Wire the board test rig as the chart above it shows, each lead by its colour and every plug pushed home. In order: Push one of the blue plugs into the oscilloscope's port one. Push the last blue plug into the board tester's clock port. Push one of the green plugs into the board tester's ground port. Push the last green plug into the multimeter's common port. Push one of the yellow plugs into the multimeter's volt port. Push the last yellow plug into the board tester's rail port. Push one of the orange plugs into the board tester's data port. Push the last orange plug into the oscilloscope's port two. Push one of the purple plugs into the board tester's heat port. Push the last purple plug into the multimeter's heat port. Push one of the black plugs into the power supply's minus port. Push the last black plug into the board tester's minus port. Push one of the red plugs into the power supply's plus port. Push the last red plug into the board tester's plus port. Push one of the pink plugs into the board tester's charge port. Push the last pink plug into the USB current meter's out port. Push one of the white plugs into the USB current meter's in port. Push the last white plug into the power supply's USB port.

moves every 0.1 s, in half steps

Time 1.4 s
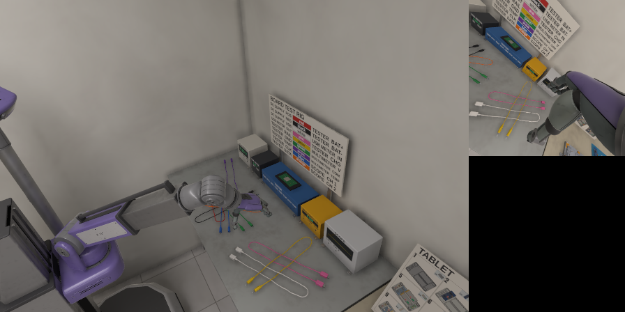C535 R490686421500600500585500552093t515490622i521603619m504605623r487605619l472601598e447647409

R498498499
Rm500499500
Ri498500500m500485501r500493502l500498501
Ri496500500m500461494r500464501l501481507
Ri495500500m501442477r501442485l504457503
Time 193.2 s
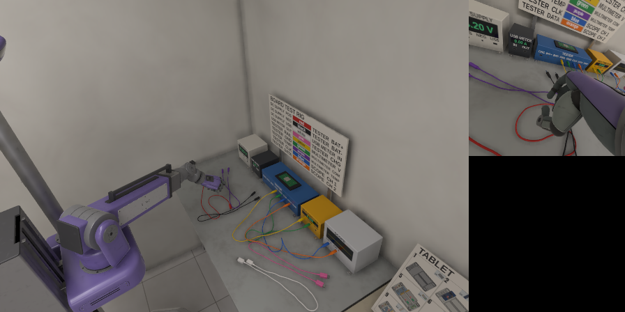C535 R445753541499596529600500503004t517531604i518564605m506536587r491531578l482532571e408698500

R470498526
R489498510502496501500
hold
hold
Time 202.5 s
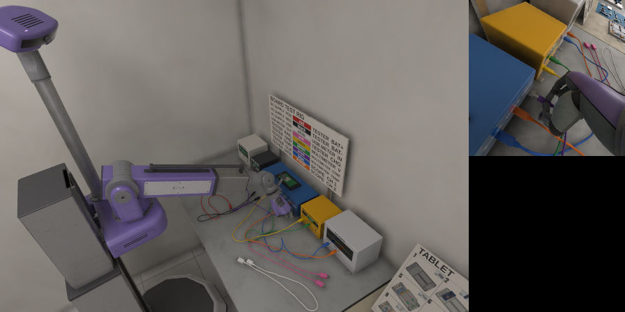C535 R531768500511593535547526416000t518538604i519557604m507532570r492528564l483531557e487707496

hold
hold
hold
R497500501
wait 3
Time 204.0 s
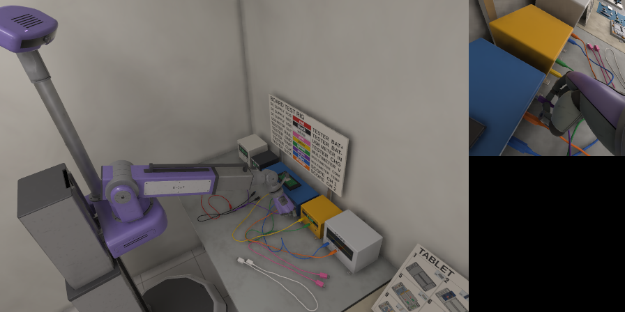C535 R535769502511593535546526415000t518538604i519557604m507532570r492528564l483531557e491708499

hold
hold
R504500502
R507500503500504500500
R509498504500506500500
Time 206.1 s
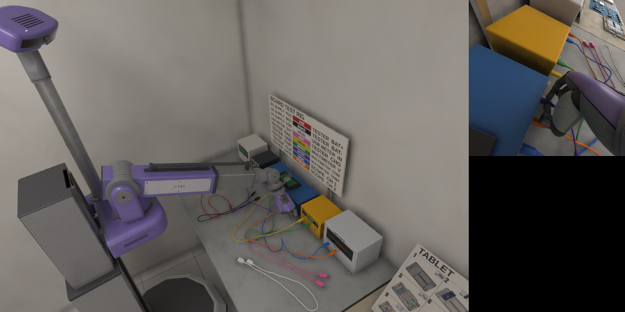C535 R537769503515593533538526411000t515536605i519559604m507532570r492528564l483531557e493708502

R498500499t501493500i499507501m500500503r500500504l499501504
Rt502495500i499506501m500503510r499502509l500500508
Rt502499499i500502500m500504511r500501507l500500510
R497486496i500499499m499504510l500500506
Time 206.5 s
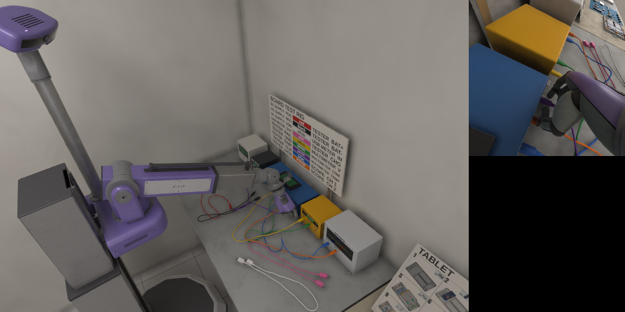C535 R537769504514593533538526411005t517530605i518566605m507534578r492529572l482531564e493708502

R493462497m499502505r500501503l500501504
R480446506500494500500m500501503r499501503
R460444528496480498500i500499500m500500502l500501502
R437458554495464496500r500501503l500501502
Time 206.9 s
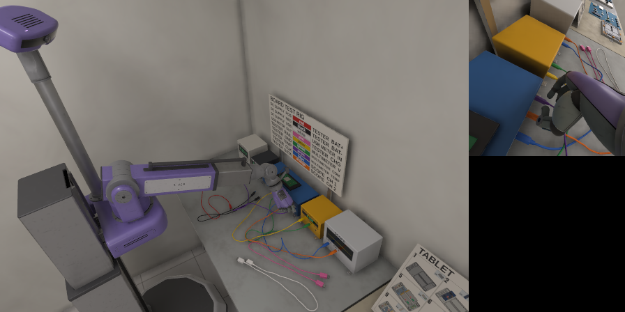C535 R533761505513593533543525413004t517531604i518565605m506536584r491530576l482532567e489701502

R418476578494448495500m500500502r500501502
R410492596495438493500m500500502l500500502
R410498605493434492500l500500502
R414498610495434491500m500501502
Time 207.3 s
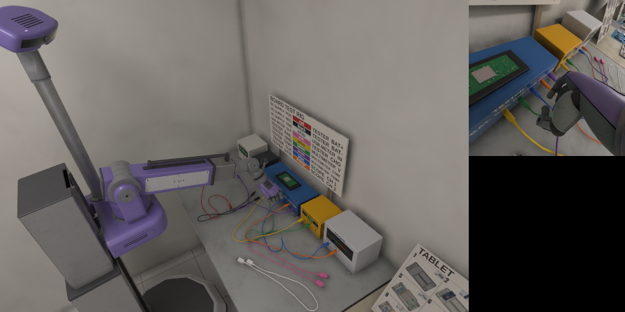C535 R517758523505595532573518434003t517531604i518564605m506536586r491531578l482532570e470699510

R420498612495432491500
R423500614498432490500
R424500617500430491500
R423500619503432490500
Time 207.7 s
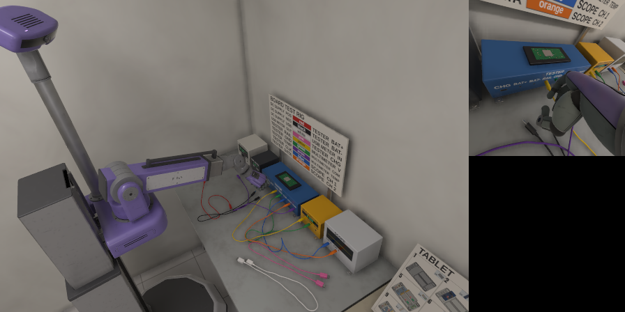C535 R501758545497596529596511473004t517531604i518564605m506537587r491531578l482532570e456700520

R423500619503432490500
R421500613503432490500
R418500611504432491500
R423506601506438492500
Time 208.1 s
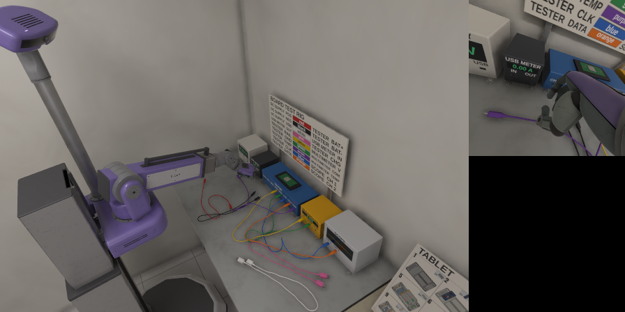C535 R486758567491596526598504517004t517531604i518564605m506537587r491531578l482532570e446701529

R434518586507446495500
R457532557506464496500
R479544530504482497500
R494542508502494501500
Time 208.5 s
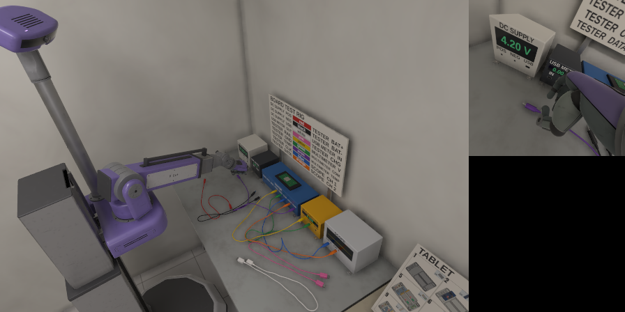C535 R476764580488596526591500542004t517531604i518564605m506537587r491531578l482532570e443707534

R500524500502498501500
hold
hold
hold
hold
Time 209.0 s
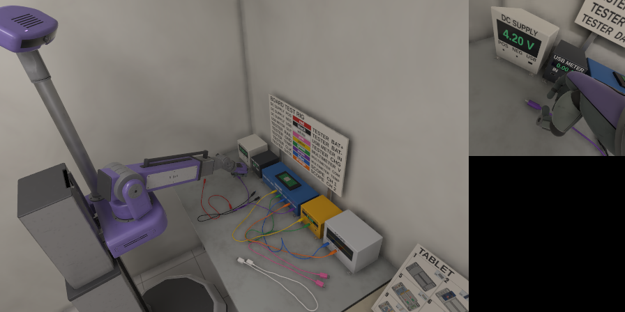C535 R476767580488596526590500543004t517531604i518564605m506537587r491531578l482532570e443710534

R496514509500502500500t500499500i500502500
R491530518
R491540520500502500500
R493538514500502500500t500499500
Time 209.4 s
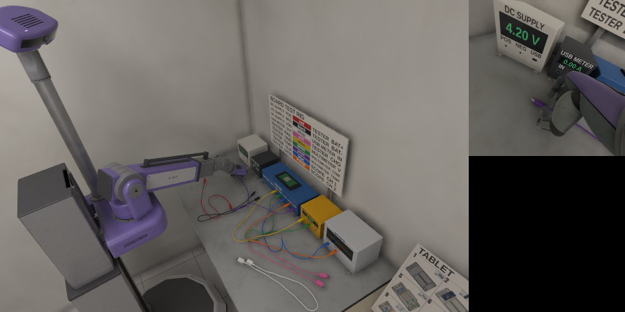C535 R474773583488596526591500542006t517531604i518566605m506537587r491531578l482532570e442714537

R497532507
R499522502
R499512497
hold
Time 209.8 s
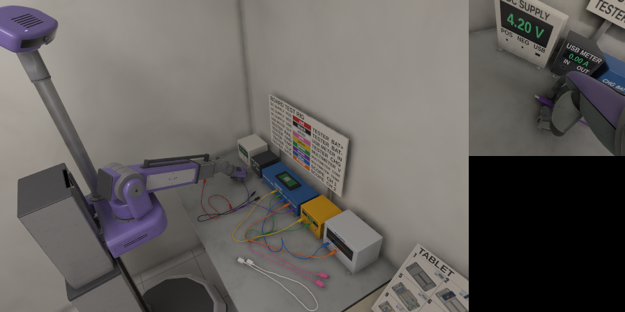C535 R474777584488596527591500542006t517530604i518566605m506537587r491531578l482532570e442718538

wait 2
Rt500503500i500497500
R501498498t500505500i500496500
Ri500496500
Ri501496499
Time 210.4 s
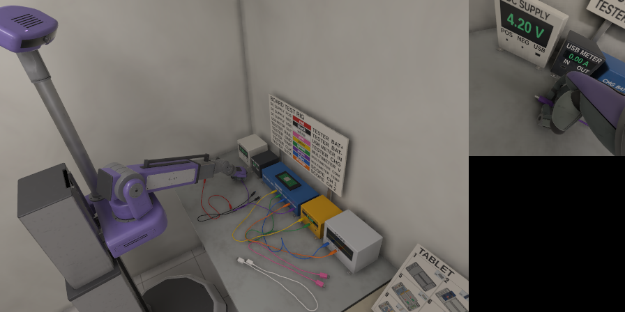C535 R474777584488596526591500542000t518534604i518562604m506537587r491531578l482532570e442718538

Ri501495499
Rt500501500
Ri499500500
Rt501506496i501494496m500499498r500499498l501500499
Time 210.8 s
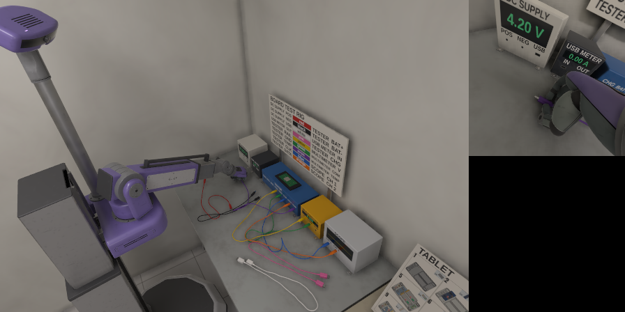C535 R474777584488596526591500542000t518535604i519560604m506537587r491531578l482532570e442718538

Rt502514491i503487491m500498496r500499496l501499496
Rt502518488i504482487m500498496l502499496
Rm500498496r500499496l502499496
Rt502520487i504483489m500498496r500499496l501500496
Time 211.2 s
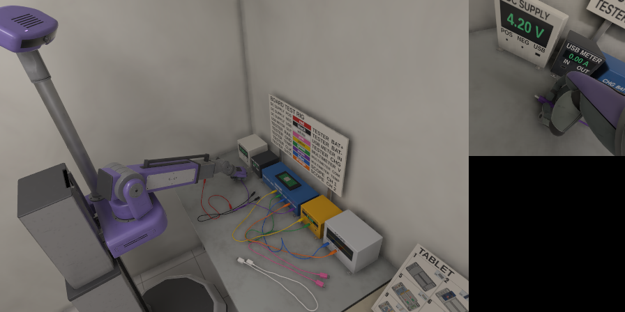C535 R474777584488596526591500542000t518537604i520556602m507534582r492530574l483531565e442718538

Rt502521486m500498496r500499496l501499496
R499486497t502521485m500499496r500499496l501499496
R499466497i504483488m500499496r500499496l501500496
R501438498m500499496r500499496l500500497
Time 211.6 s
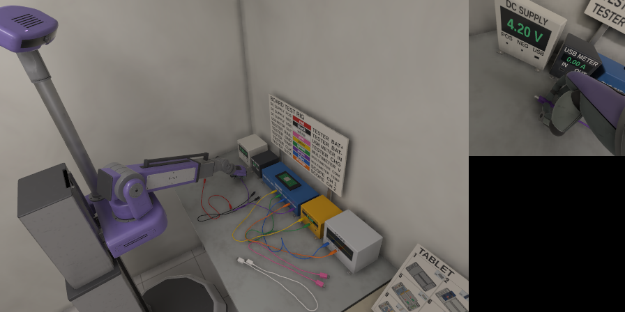C535 R474773584488596526591500542000t518537605i519556603m507533577r492529570l484531560e442716538

R501414498m500499496r500499496l500500498
R510414478501508503500t503520484m500499496r500499496l500500498
R529432448500518504500
R548458414497530505500m500500497r500500497
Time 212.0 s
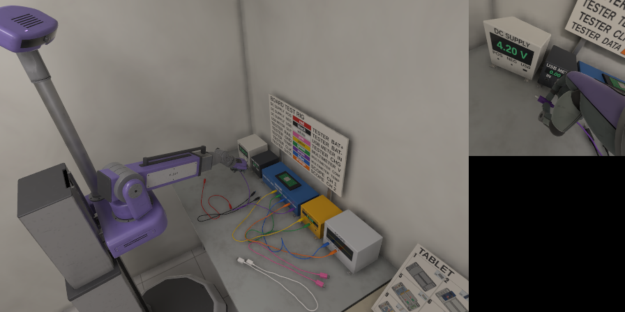C535 R478758578488596527594502535000t518538605i519556603m507532573r492528566l483531557e443703535

R558480397497536505500
R563494386497540505500
R567500383497540505500m500500498r500501498
R567502383497540505500
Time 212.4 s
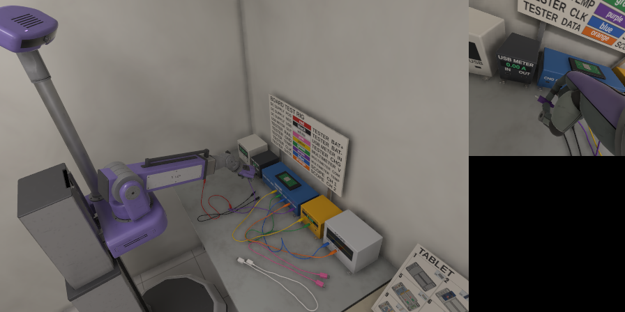C535 R490757556491595529599506510000t518538604i519556603m507532571r492528565l483531557e448700522

R565502383497542505500
R564502384499542506500
R565502383498542508500
R567502383499540506500
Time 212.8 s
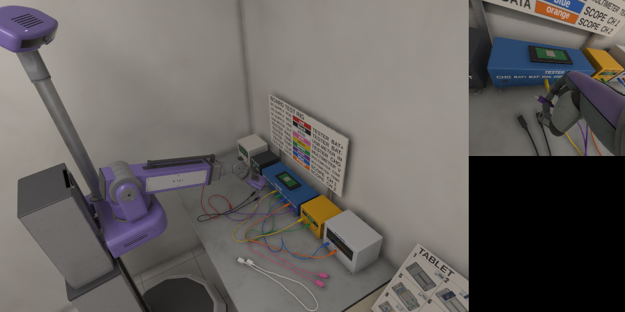C535 R502757534494595531598512482000t518538604i519556603m507532570r492529565l483531557e456699509

R567502383499542506500
R565502383499542506500
R565502383499542506500t502520483i504483488r500500498
R565502383499540506500
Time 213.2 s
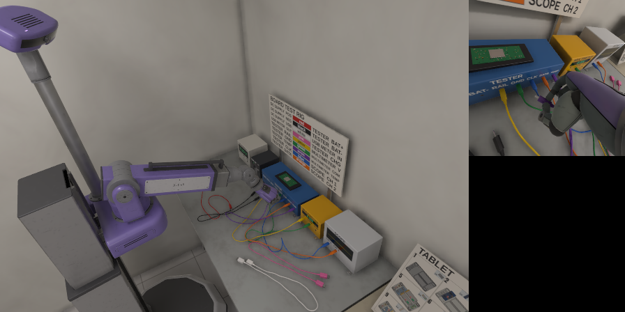C535 R515758512499595533589516457000t518538604i519556603m507532570r492529565l483531557e466698497

R566500385500540504500
R567500383502542505500
R564502384502542505500
R564502384502540505500
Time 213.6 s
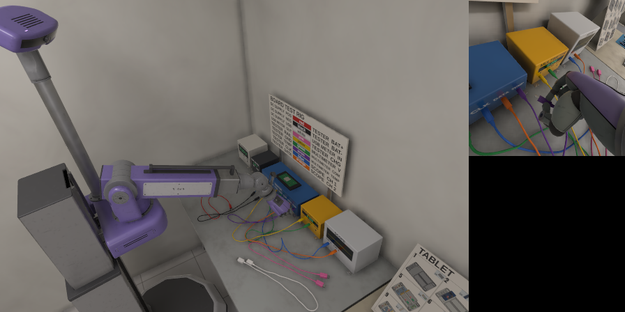C535 R528758490504594534573521435000t518538604i519556603m507532570r492529565l483531557e478698484

R564502384502540505500
R566502385502540505500
R564502389503540504500
R559514409503534504500
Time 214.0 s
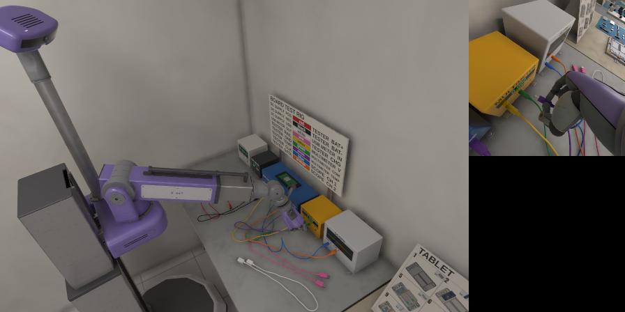C535 R540758468509593535553525419000t518538604i519556603m507532570r492529565l483531557e492698471

R551538445502524501500
R540552477500512500500
R528550498
R518534504
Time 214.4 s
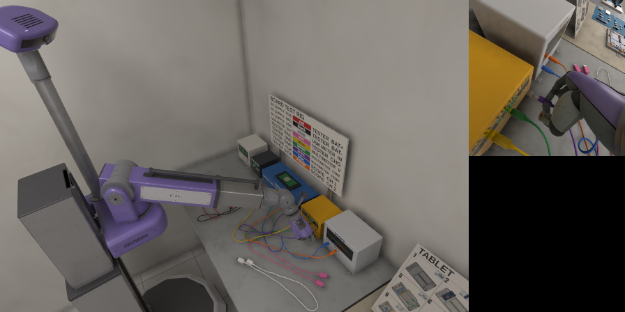C535 R548767464511593535547526416000t518538604i519556603m507532570r492529565l483531557e502705466

hold
Rt503521482i504484489
R498498499
hold
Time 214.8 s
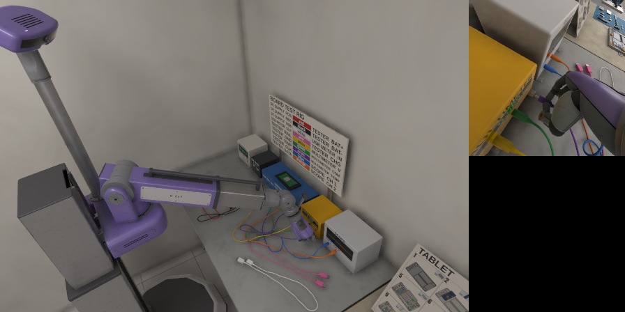C535 R548768464512593535547526415000t518538604i519557603m507532570r492529565l483531557e503707467

hold
R506500505501502498500
R513502511502504496500
R518502513502504496500
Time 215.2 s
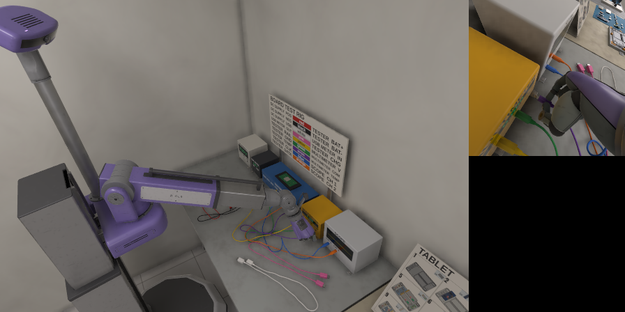C535 R550769466513593535546526415000t518538604i519557603m507532570r492529565l483531557e503708468

R519500511
R516498508
R513498506501500498500
hold
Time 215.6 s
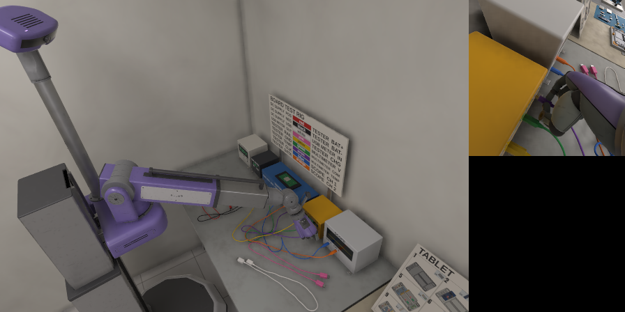C535 R553769467514592535545526415000t518538604i519557603m507532570r492529565l483531557e506708469

hold
hold
R504498502500502500500
R507498503500504500500
R509498504500506500500
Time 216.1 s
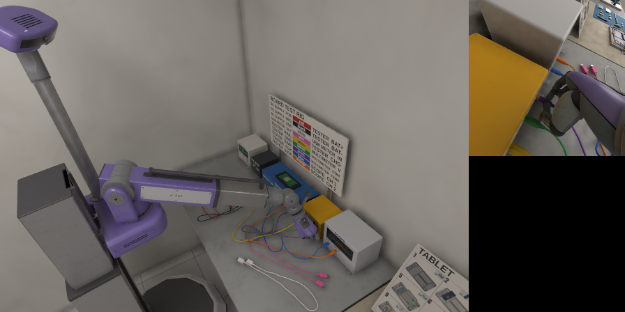C535 R553769467515592535544526414000t517538604i519557603m507532570r492529565l483531557e507708470

R511500505500506500500
R511500505500506500500
R513500506500506500500
R514500507500508500500
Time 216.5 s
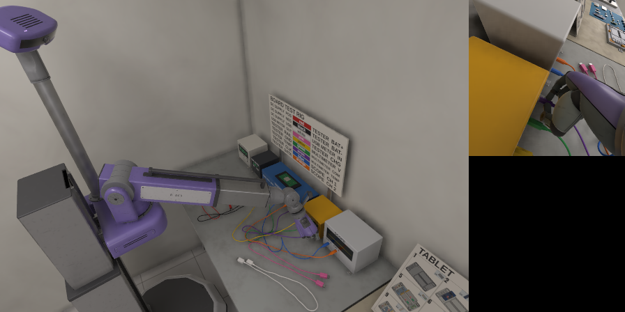C535 R555769468517592535540526412000t516538604i519557604m507532570r492529565l483531557e508709471

R515500510500508500500
R514500509
hold
Rt505519485i504481485
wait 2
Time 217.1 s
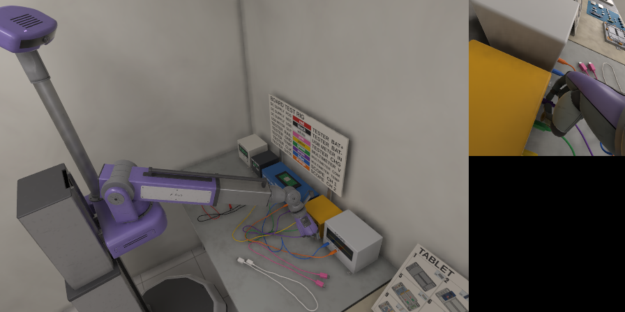C535 R555769468518592534537526411000t514538604i519557604m507532570r492529565l483531557e509709472

R507502503t503510494i502490494r500500499
R504502502t501500500i499500500r500500501
R500502500t500499500i499501500r499500500
R496502498r500500499
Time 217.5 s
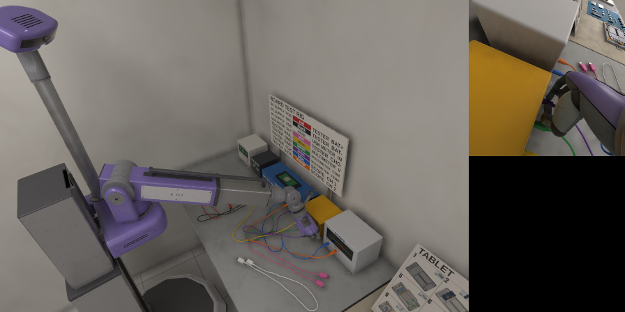C535 R556769468518592534537526411000t514537605i519558604m507532570r492528565l483531557e509708472

Rt501499499i500501500r500500499
Rt501499500i500501501
Rt500495500i499505502m500500501r500500501
Rt501493501i499507502m500500506r500500503l500499505
Rt503494500i499507501m500502511r499502506l499500508
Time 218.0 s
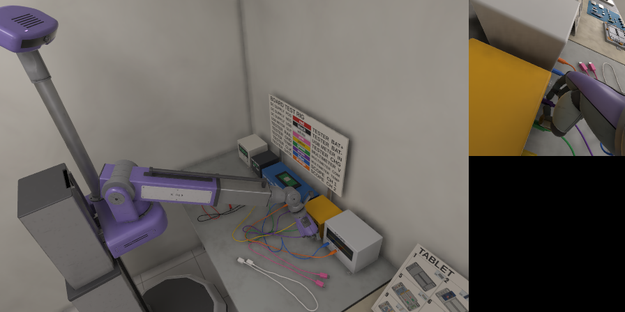C535 R555769468518592534537526411000t515532605i518563605m507532572r492528567l483530558e509709472

Rt503499500i500502500m500502509r499502506l499500506
R496486498t502501499i500499499m499503509r499501506l499502509
R492466498m499503507r500502504
R482448505m500501503r500501503
